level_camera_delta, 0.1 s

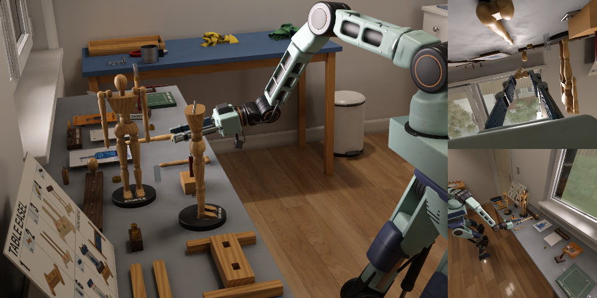R -165 617 1674, -96 17 -21, 22 6 -97, 37. Base. Camera 723, -2 37 93, 100 5 0

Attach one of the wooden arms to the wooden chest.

R500500500500500500490 B504522500
